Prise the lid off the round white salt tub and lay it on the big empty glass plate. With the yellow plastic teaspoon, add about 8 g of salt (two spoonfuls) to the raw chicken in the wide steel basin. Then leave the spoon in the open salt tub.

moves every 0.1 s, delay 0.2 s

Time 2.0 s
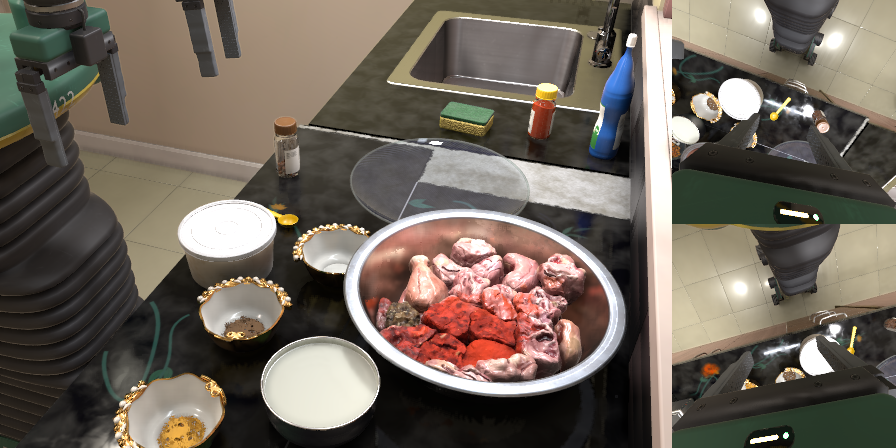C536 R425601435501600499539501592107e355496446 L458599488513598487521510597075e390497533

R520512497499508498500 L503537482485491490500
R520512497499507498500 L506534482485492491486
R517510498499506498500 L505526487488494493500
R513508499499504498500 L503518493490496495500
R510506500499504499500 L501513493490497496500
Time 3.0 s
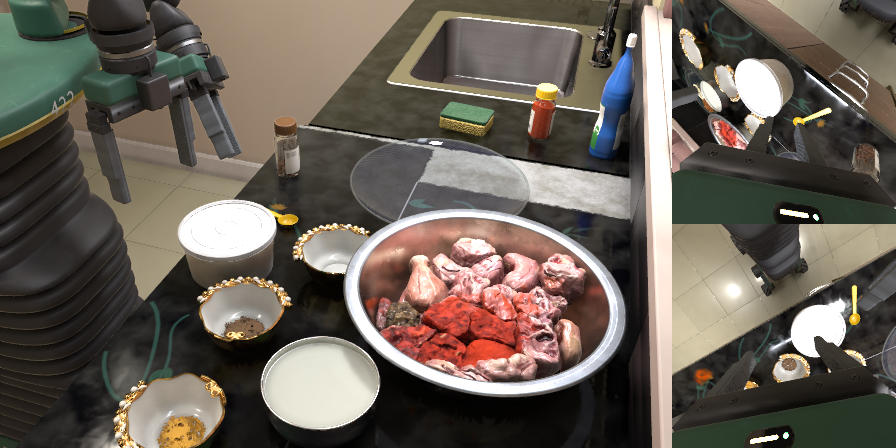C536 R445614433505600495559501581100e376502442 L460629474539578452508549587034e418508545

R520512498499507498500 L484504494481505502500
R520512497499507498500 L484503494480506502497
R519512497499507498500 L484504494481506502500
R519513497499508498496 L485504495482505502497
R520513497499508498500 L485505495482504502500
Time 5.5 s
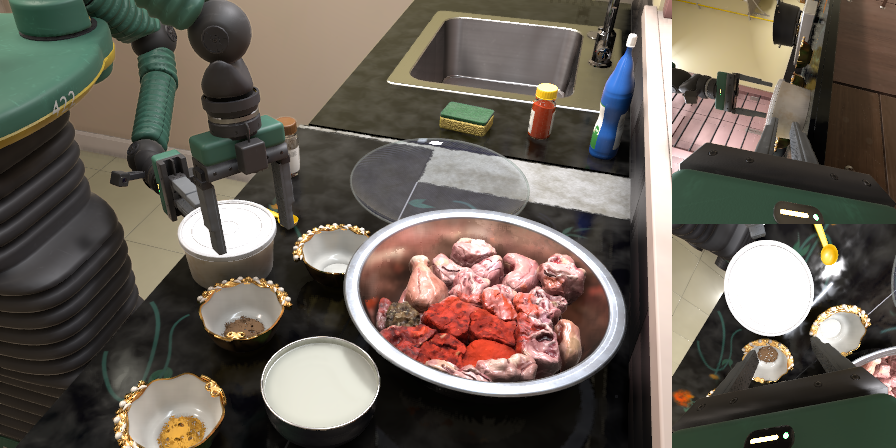C536 R474633429508599488583500556090e404521443 L448650467555490417506600492022e402625594

R498498499 L499498499
R498497498 L498497498
R498497498
hold
hold
R497508501 L501499496500499500500
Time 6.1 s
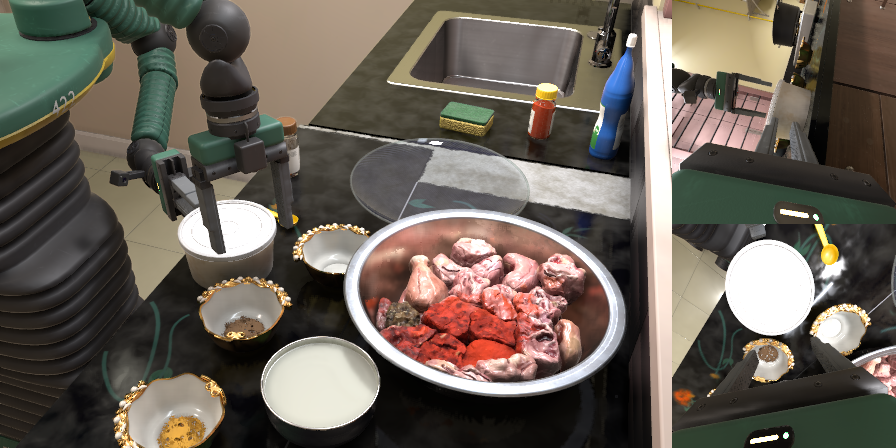C536 R474633429508599488583500556090e404521443 L448650466555490417506600492022e402625594

R495518503 L503498492
R495521504 L505498489
R495520505501500500500 L505498489
R495514506 L504499491
R494508506 L504499492500500500500
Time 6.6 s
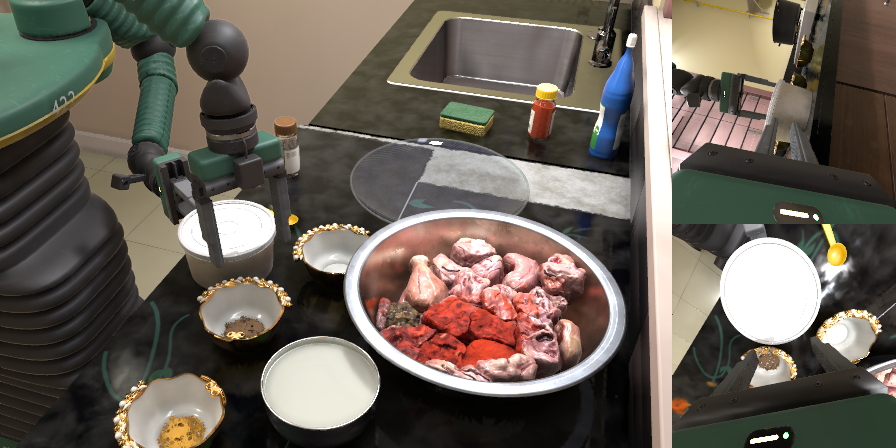C536 R472640430508599488583500556090e406523444 L450650463556490418505600492022e402628591

R494503506 L503499493
R494502506 L502498494e498506495
R493503508 L503498493e497506494
R492504510 L504498491500500500504
R492505510 L505497491
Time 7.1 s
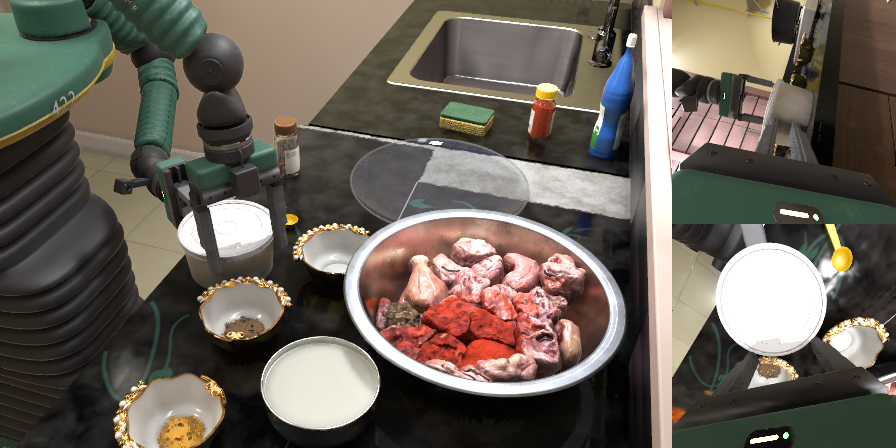C536 R471644432509599488583499556090e406524445 L452650460556491418505600492022e402630589

L505495491500500500508
L505495491
L505492491499500499506
L504491491
L504489492
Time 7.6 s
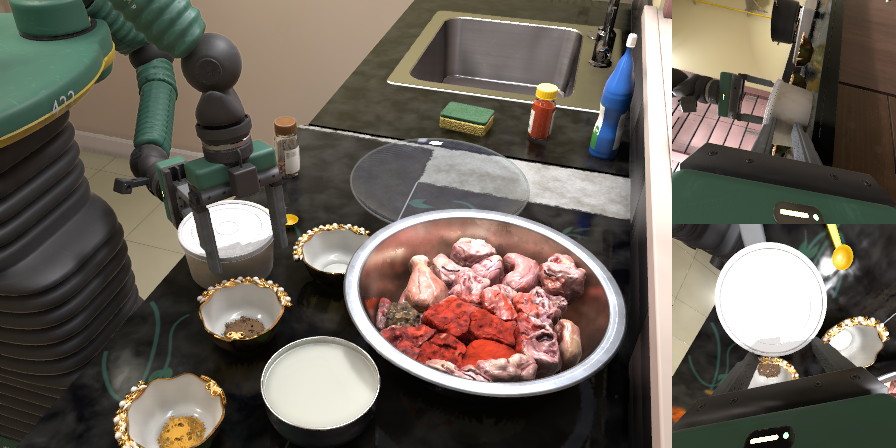C536 R471644432510599487583499555090e406524446 L452650460556491418505600493029e402630589

L504489492
L504490492498500499500
hold
hold
R490505513 L505491490
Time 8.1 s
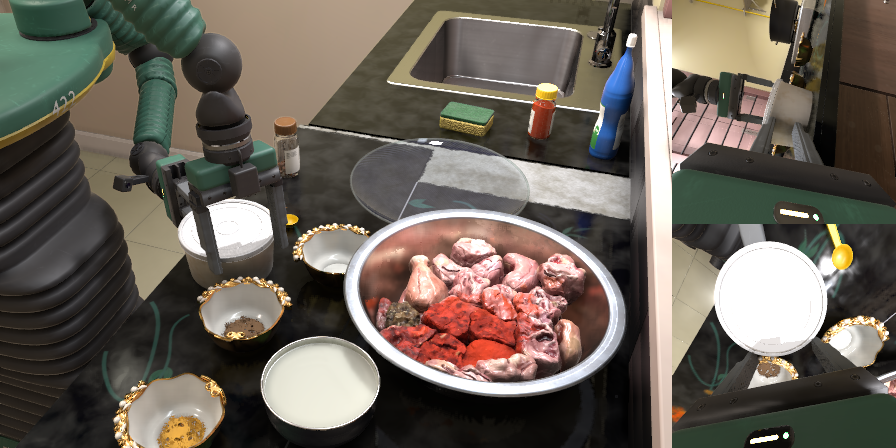C536 R471644432510599487583499555091e406524446 L452649460556493418504600494030e401630589

R489506515 L506491488497500498507
L506490488
L506489489498500499507
L506488489
L506488489
hold
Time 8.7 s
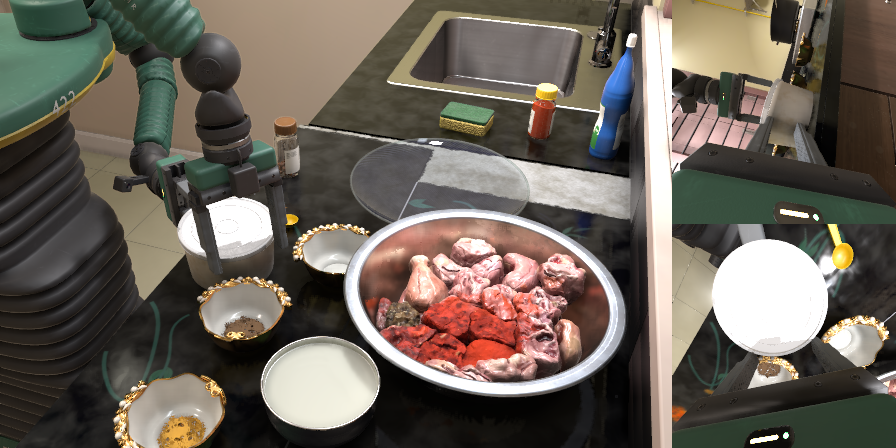C536 R471644432510598486583499555090e406524446 L452649460556493418504600494037e401630589

hold
hold
hold
R491504511503499503506 L503490492
R494502508503499503513 L501491495
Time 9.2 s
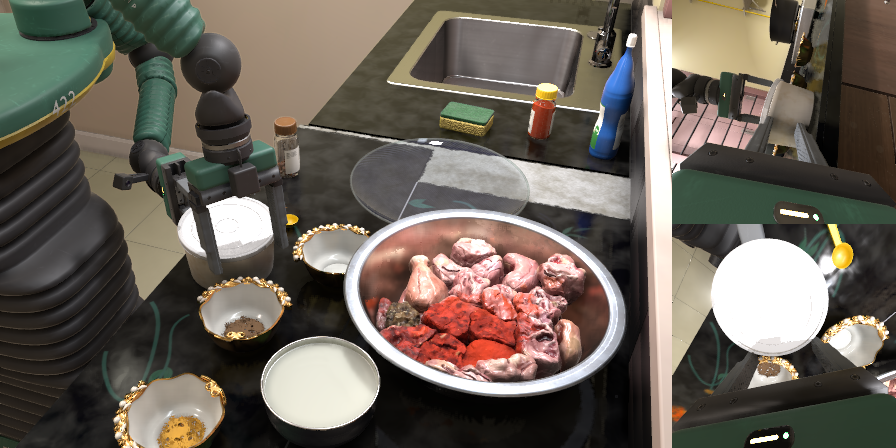C536 R471644432510598486583499555090e406524446 L453648460556493418504600494038e401630589

R497498503 L500492498
R499490495 L498495503
R501475494 L495497506
R501460494 L493499508500500500496
R497454492500498500500 L496497507505502502500
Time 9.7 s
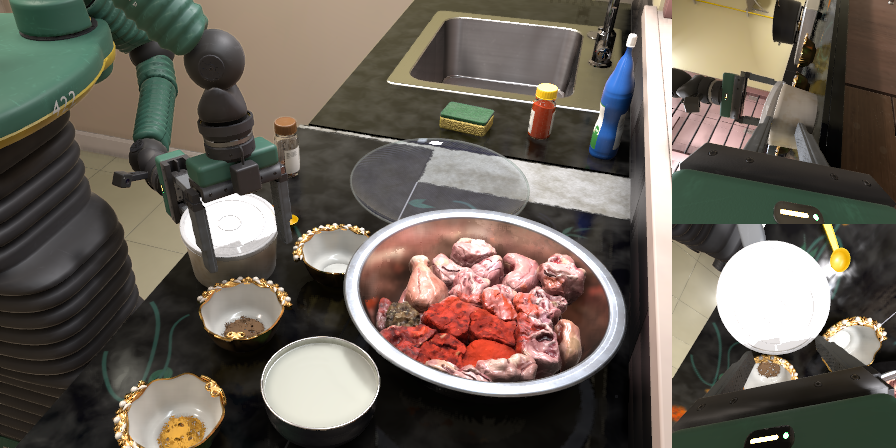C536 R471641432508599488583500556103e406524445 L452647461556491418504600493040e401629590

R492455488501496501500 L500495504510503505496
R486462479501493502500 L501493502512504507495
R480471470501491502503 L501491501513505507496
R474478463502488502500 L501492500514506508496
R471481459502486503504 L502493499514506508496
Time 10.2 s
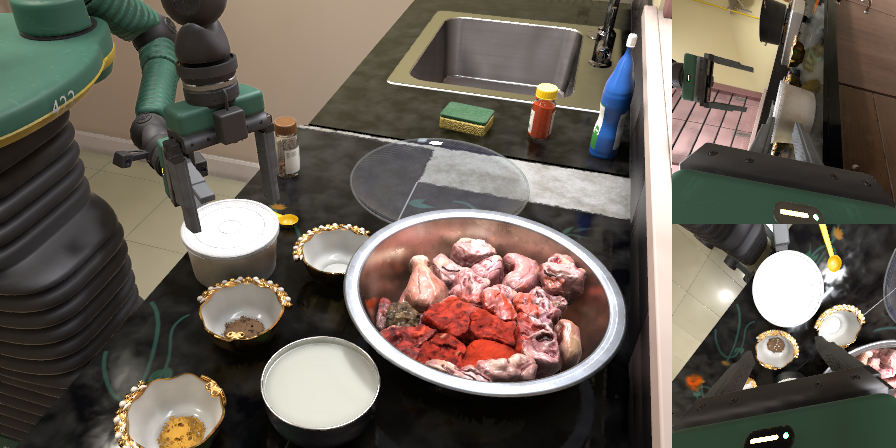C536 R468620425508599490578500562103e396514441 L451645464552508415496600506030e403623595

R469482458502486503500 L502494498513504507497
R468482459502486503500 L502494498511503506500
R468482458502486503500 L501496496506502504500
R468482458502485503500 L502498494502501501500
R469482459502485503500 L503499493501500500500
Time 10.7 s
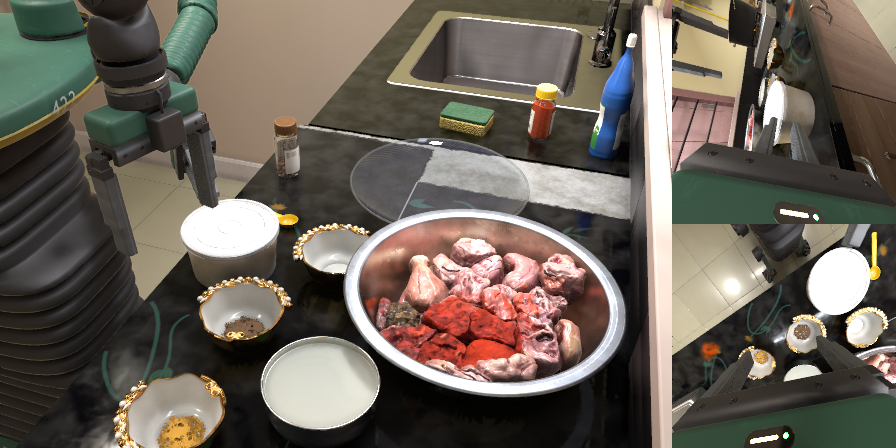C536 R452610403505600495560501580107e384507432 L453642463542533415485594530024e429595595

R469482459502486503503 L503499494500500500496
R469482459502486503500 L501499496500500500500
R471483462501486503500 L499498499500500500496
R481489477500491502500 L499498500e499502500
R493496492 L499499500500500500496e498504500
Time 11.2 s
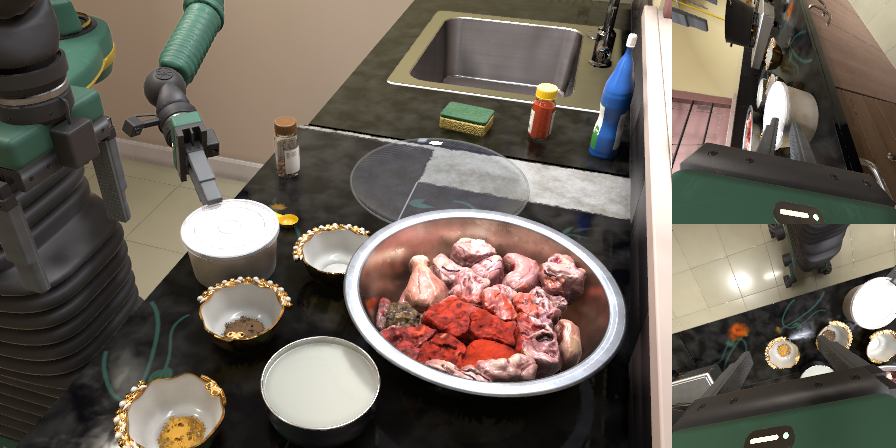C536 R437601380501600500536500593110e376505424 L455642460541534416485594531016e433593591

Le499503500
L500498501500499500497
L500493501
L500486500500500500497
L500479498
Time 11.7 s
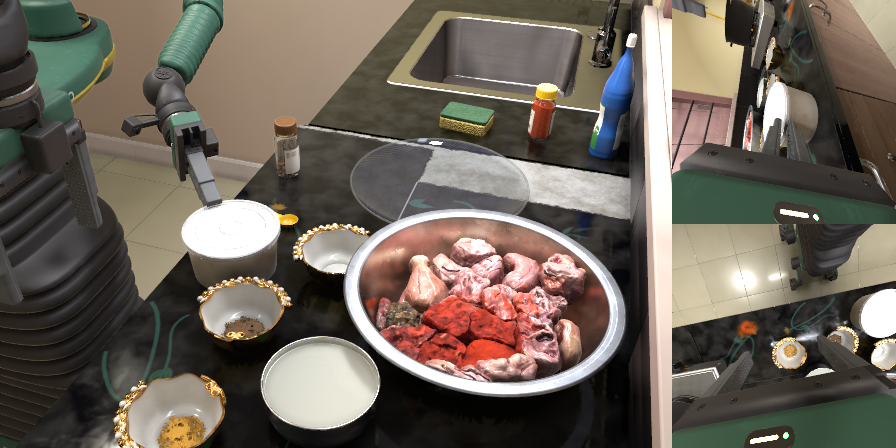C536 R434599376500600500531500595110e375506422 L455642460542534416485594531011e433594591

L500475497500500500497
L500472496
L501473496
L500482497499500499497
L499493499
